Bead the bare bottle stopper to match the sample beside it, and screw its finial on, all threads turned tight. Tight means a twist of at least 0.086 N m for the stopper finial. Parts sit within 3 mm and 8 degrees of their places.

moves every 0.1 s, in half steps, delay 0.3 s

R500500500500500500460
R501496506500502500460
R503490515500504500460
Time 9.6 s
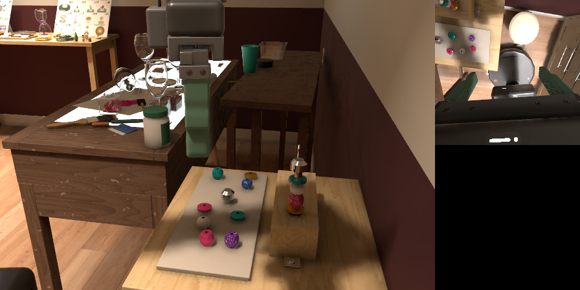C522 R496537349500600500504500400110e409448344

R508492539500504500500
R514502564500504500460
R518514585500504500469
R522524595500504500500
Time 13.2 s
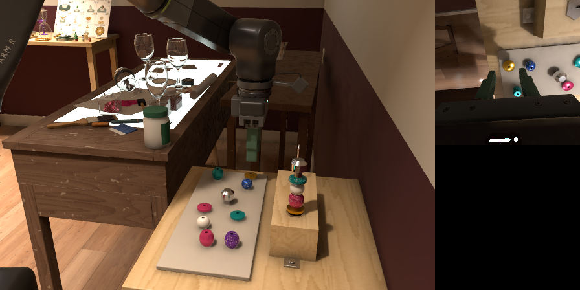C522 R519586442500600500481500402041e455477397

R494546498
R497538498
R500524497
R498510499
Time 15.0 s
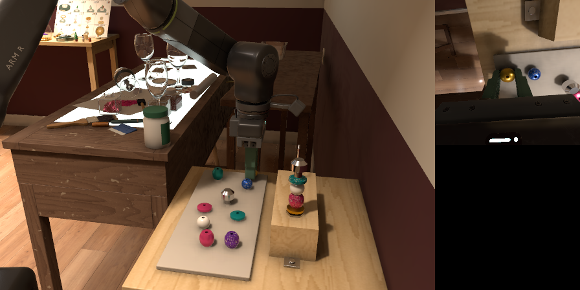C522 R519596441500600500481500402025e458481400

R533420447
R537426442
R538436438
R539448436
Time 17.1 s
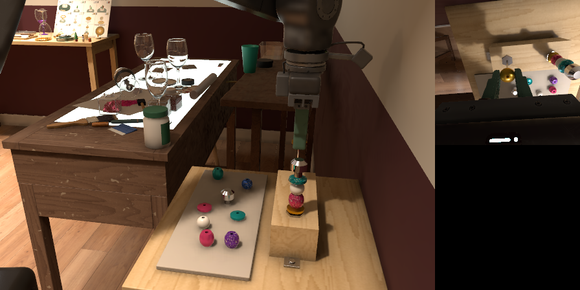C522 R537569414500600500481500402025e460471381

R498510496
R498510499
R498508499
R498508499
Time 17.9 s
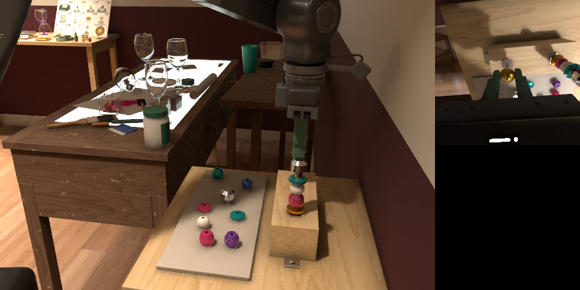C522 R537573414500600500481500402025e461472381

R498510499
R498510499
R498508499
R500508497
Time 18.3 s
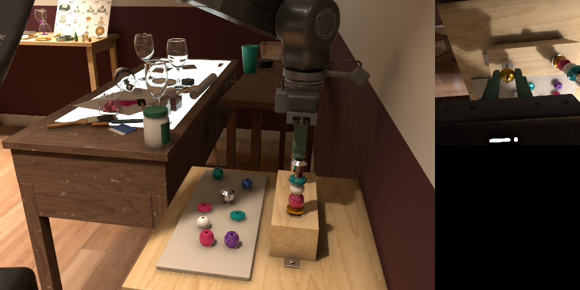C522 R537576414500600500481500402025e462473382

R498510496
R497510498
R498508499
R498508499
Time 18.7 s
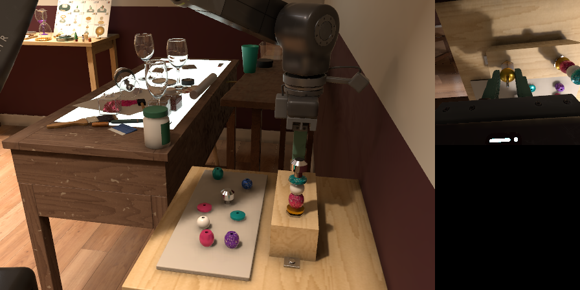C522 R537578414500600500481500402025e463474383

R498510499
R498510499
R498510499
R498508499
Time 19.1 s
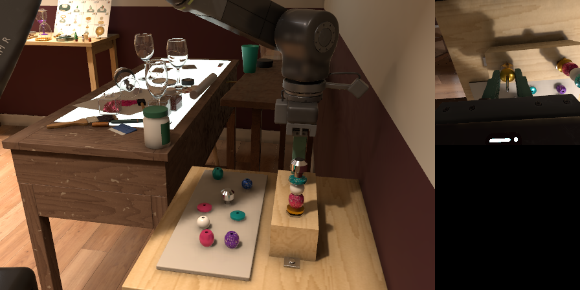C522 R537581414500600500481500402025e463475383

R498508499
R498508499
R500510497
R498508496501500498516
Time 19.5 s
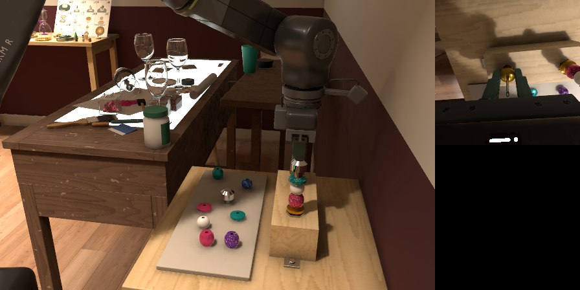C522 R537583414500600500481500402025e464475384

R497504498
hold
R498500499
hold
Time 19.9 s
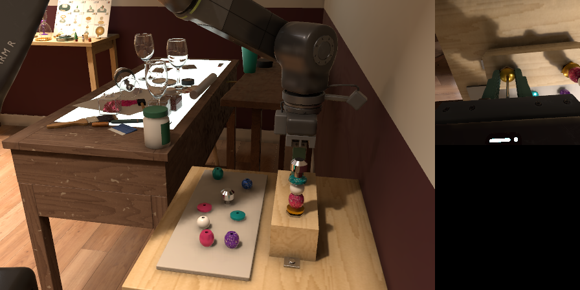C522 R537585414500600500481500402025e465476384

hold
hold
hold
R487490500
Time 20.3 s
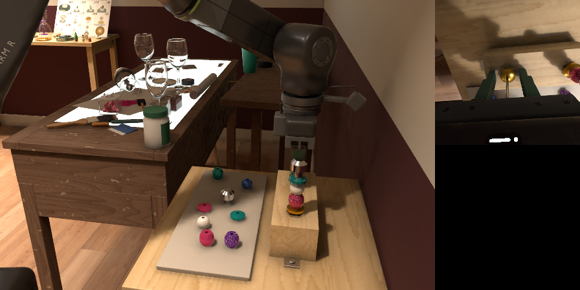C522 R537586414500600500481500402041e465476384

R473484499
R449476494
R429472484
R416476465
R412488447
R417502434
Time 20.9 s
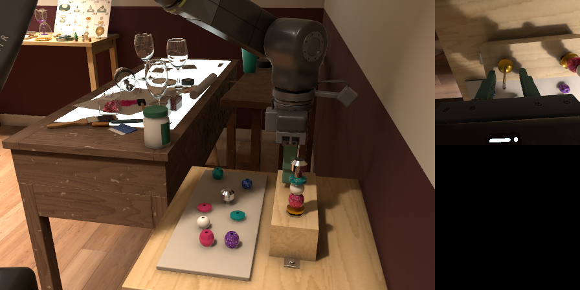C522 R529582413501600500481500402041e457470381

R424510429
R432520425
R439524425
R449526435
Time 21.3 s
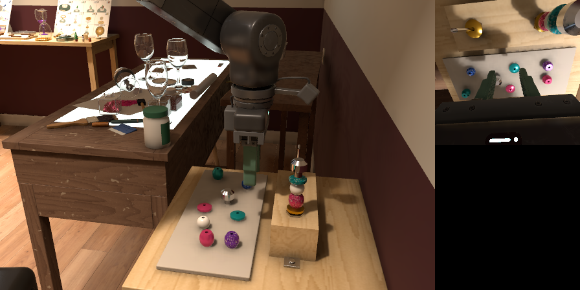C522 R514580404501600500481501402041e448462375

R459524448
R471522465
R483516479
R492508491
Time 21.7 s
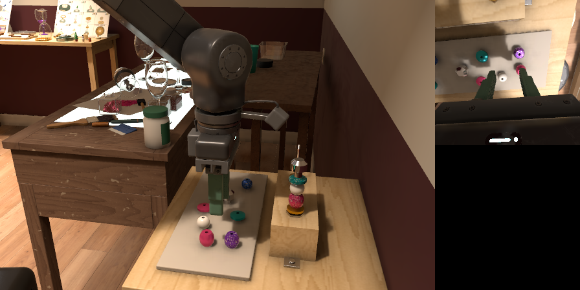C522 R500586388501600500481501402041e442457368

hold
hold
hold
hold
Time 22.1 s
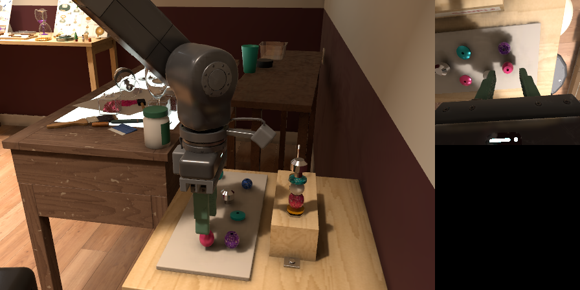C522 R497589384500600500481500402041e442457367

hold
R500500500
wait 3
R500510497500500500497
R500522497
R500532497
R498532499
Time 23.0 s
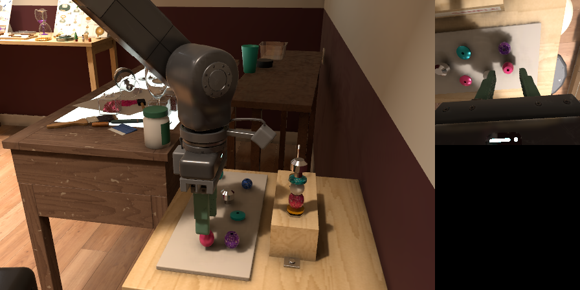C522 R497589384500600500481500402041e442458368

R498526499
R498516499
R498508499
R498502499
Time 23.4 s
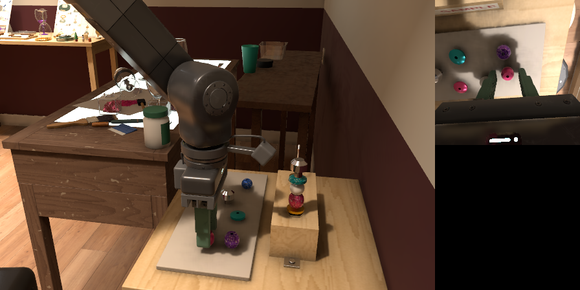C522 R497597384500600500481500402038e447461371

hold
R498498499500500500472
hold
hold
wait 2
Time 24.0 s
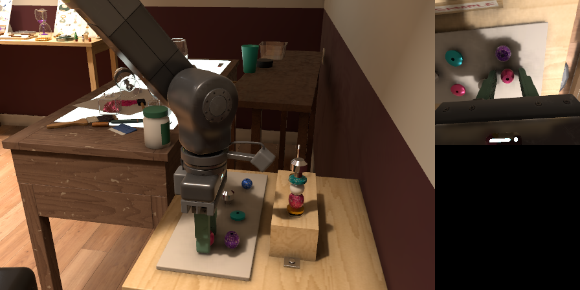C522 R497598384500600500481500402038e448461371

hold
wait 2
R502484501
R508466506
R524442518
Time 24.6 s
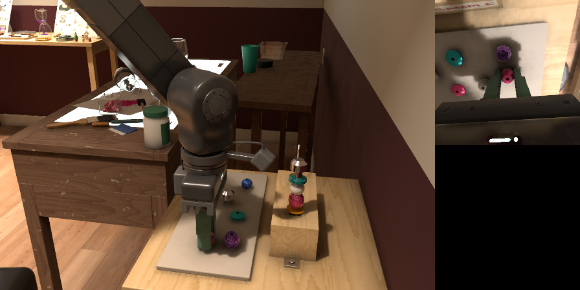C522 R497598384500600500481500402022e448461371

R541426529
R555422540
R566426548
R573432556
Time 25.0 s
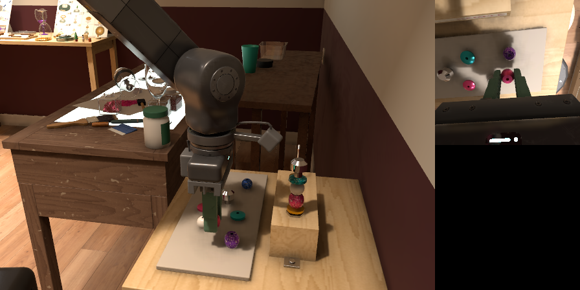C522 R500589387500600500481500402022e445459369

R578438560
R580448559
R580458559
R574474554
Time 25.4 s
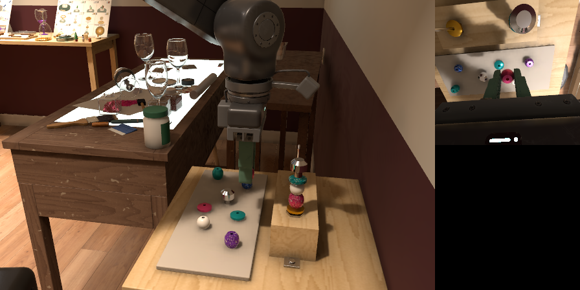C522 R517572399500600500481500402022e446460371

R562486548
R543496533
R525502520
R512502507
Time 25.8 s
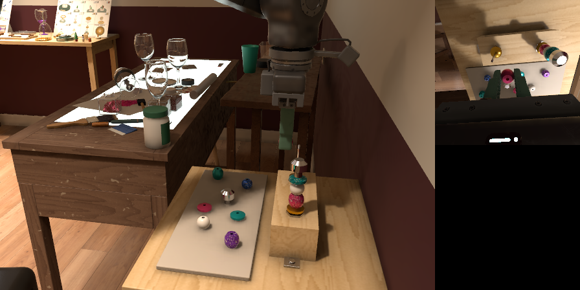C522 R532566410500600500481500402022e454466376

hold
hold
hold
hold
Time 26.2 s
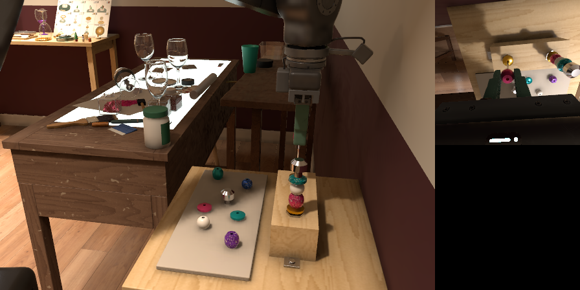C522 R537566414500600500481500402022e459470380

hold
R497496498
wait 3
R498502499
R498506499
R498508499
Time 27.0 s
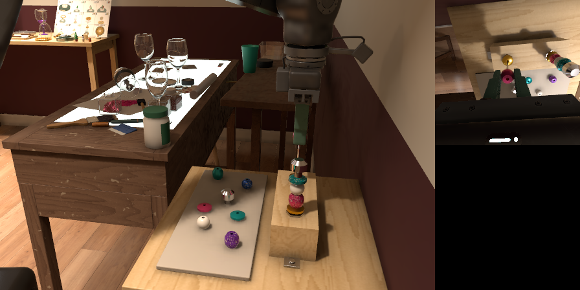C522 R537566414500600500481500402022e459470380

R497510498
R497510498
R498510499
R498508499
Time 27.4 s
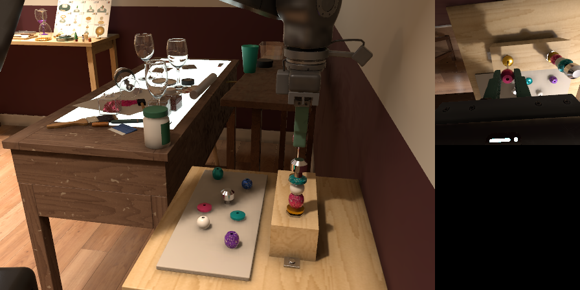C522 R537568414500600500481500402022e459471380

R498508499
R497508498
R497510498
R498510499
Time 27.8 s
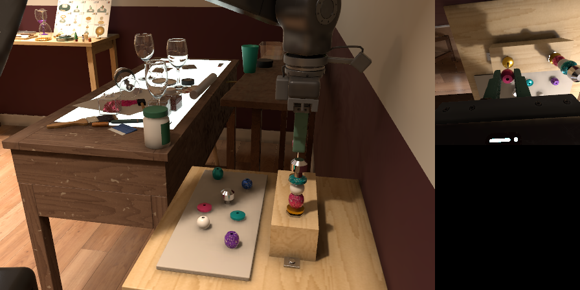C522 R537570414500600500481500402022e460471381

R500510497
R500510497
R498510499
R498508499
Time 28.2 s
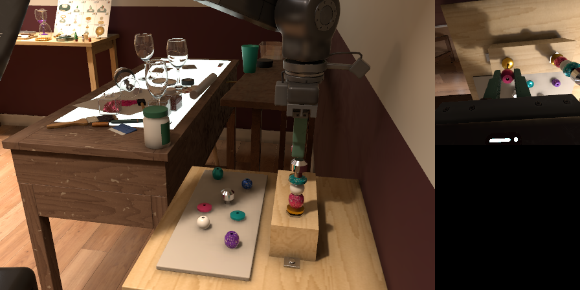C522 R537572414500600500481500402022e460472381

R498508499
R498510499
R498510499
R497510498
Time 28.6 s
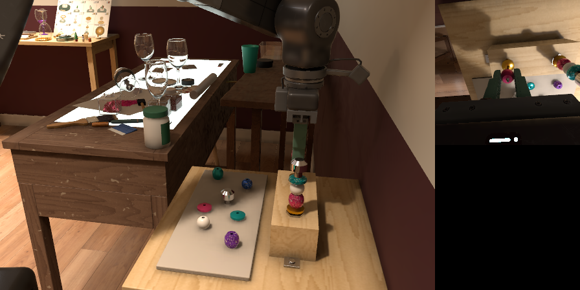C522 R537575414500600500481500402022e461473382

R497508498
R498508499
R498510499
R500510497
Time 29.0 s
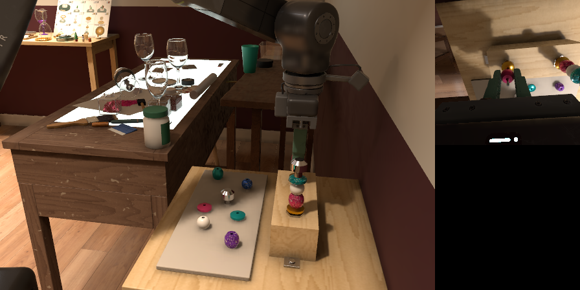C522 R537577414500600500481500402022e462473382

R500510497
R498508499
R497510498
R497506498500500500519
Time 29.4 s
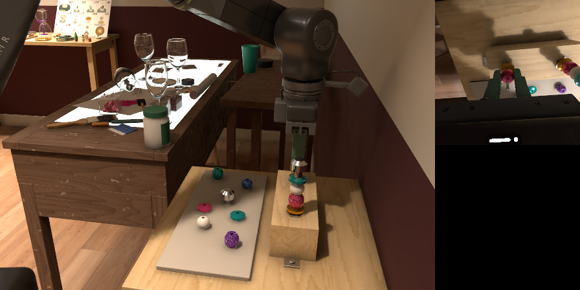C522 R537580414500600500481500402022e463474383

hold
hold
R498500499
hold
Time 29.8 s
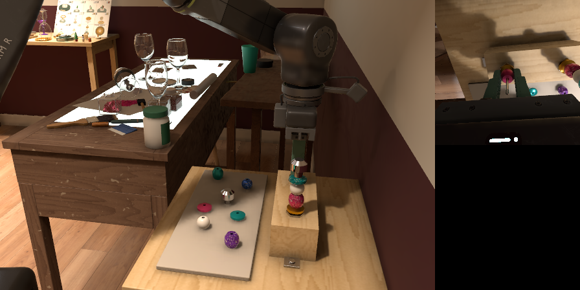C522 R537582414500600500481500402022e464475383

R498498499
hold
hold
hold
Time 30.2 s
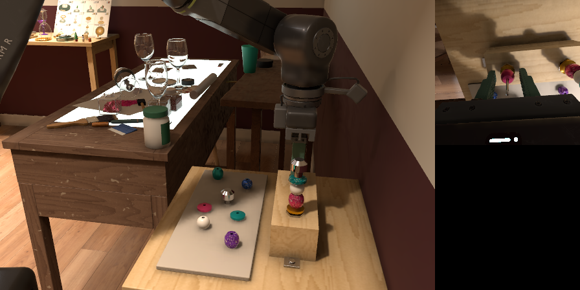C522 R537582414500600500481500402041e464475383

R487498500
R470498502
R445496506
R425496505
R409498501
R400500492
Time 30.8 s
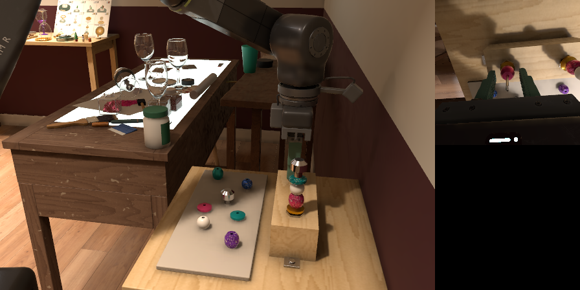C522 R534582414500600500481500402041e462474383

R400502476
R405506462
R421512445
R440518434
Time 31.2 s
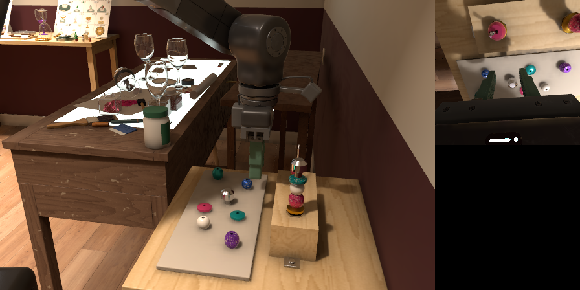C522 R516582415500600500481500402041e451466382

R460522434
R473522444
R482520461
R487514477
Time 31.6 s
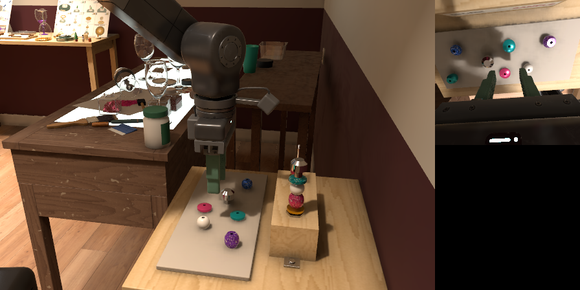C522 R499585404500600500481500402041e442460375

R495508491
R498502496
hold
hold
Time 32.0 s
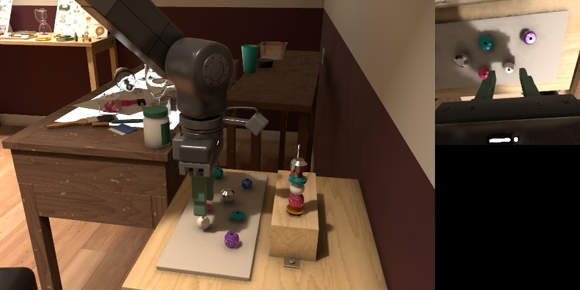C522 R495589396500600500481500402041e441459373

R498510499500500500495
R498522499
R500530500
R500530500
R498524499
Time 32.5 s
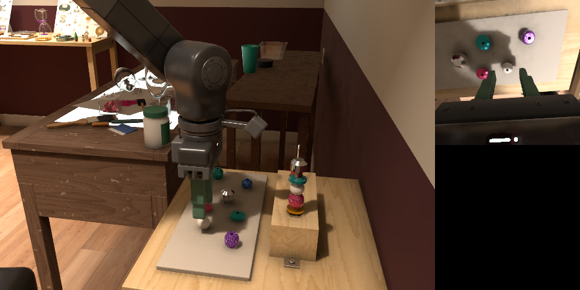C522 R495591396500600500481500402041e443460374

R497518498
R498508499
hold
hold
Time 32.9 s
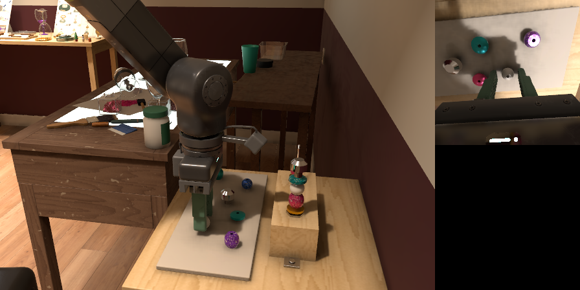C522 R495597396500600500481500402036e446462377

R498498499500500500474
hold
hold
hold
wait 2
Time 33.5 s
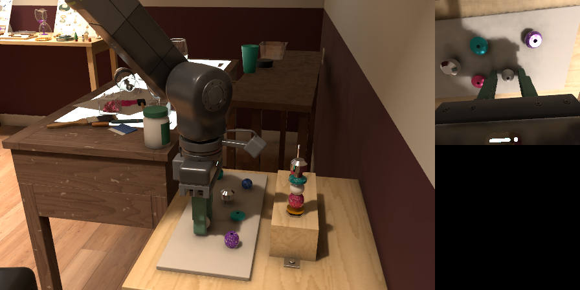C522 R495598396500600500481500402036e446462377

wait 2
R501486498
R506468502
R521444509
R541428516
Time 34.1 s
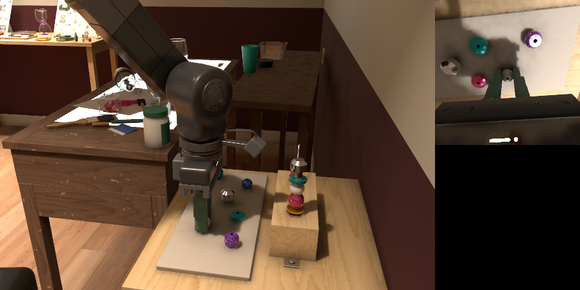C522 R495597396500600500481500402020e446462377

R557422524
R568424530
R576430533
R582438535
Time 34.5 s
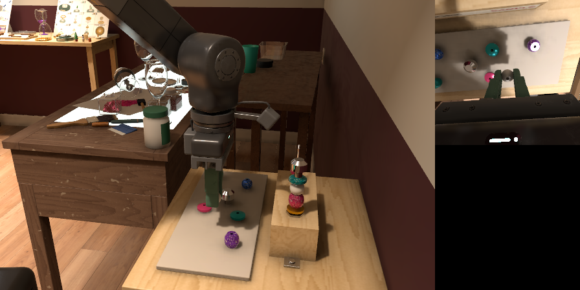C522 R501585398500600500481500402020e443460373

R586446536
R586456536
R578472533
R565486527
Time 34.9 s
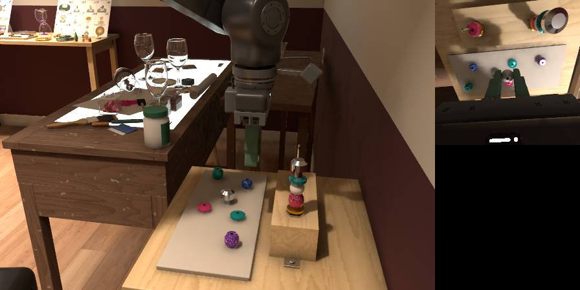C522 R518571406500600500481500402020e446461374

R547496518
R529500512
R512500504
R502500501501500498500
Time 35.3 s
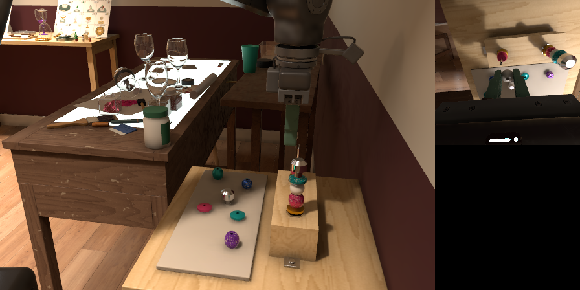C522 R534566413499600500481499402020e456468379

hold
hold
hold
R500502497
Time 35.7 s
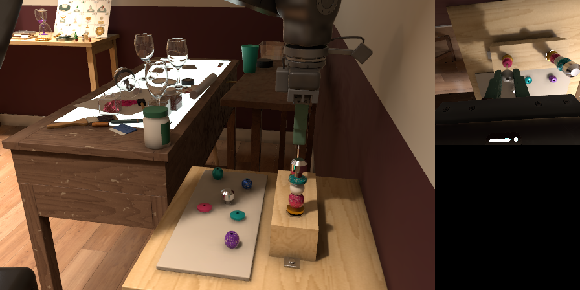C522 R537566414500600500481500402020e459470380

R500506497
R498508499
R497510498
R497510498
R498508499
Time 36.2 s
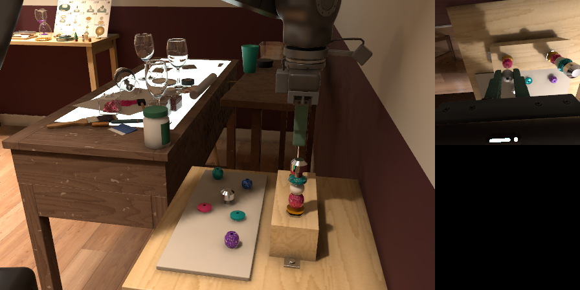C522 R537567414500600500481500402020e459470380

R498508499
R498508499
R497508498
R497508498
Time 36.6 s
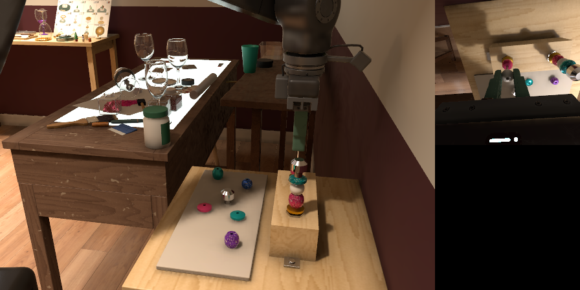C522 R537570414500600500481500402020e460471381

R498508499
R498508499
R500510497
R500510497
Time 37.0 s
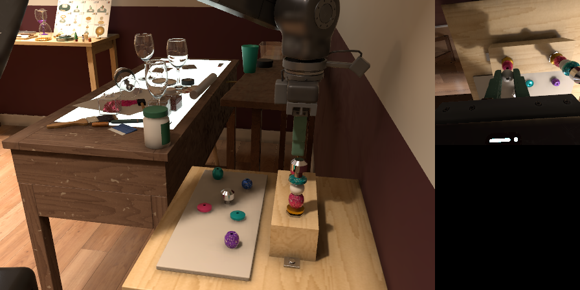C522 R536572414500600500481500402020e460472381

R498508499
R497508498
R497508498
R498508499500500500521
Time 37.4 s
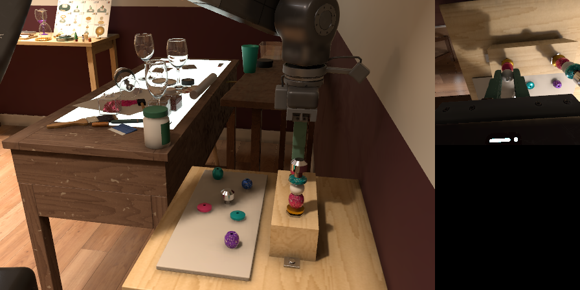C522 R537574414500600500481500402020e461472382

R498506499
hold
hold
hold
